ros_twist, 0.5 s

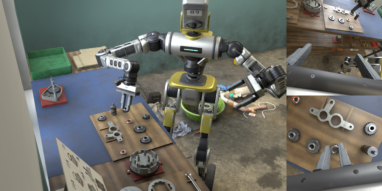R 459 -255 959, 35 -7 -94, -22 -98 0, 21. L 397 256 1070, 24 -79 -57, -91 -39 16, 110. Base. Camera 1705 242 1864, -81 -26 -53, -30 95 -2

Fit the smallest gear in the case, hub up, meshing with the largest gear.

right_twist: {linear: {x: -0.052, y: -0.228, z: 0.021}, angular: {x: 0.00, y: 0.01, z: -0.26}}
right_gripper: {position: 0.000}
left_twist: {linear: {x: 0.000, y: 0.000, z: 0.000}, angular: {x: 0.00, y: 0.00, z: 0.00}}
left_gripper: {position: 0.110}
cmd_vel: {linear: {x: 0.000, y: 0.000}, angular: {z: 0.000}}
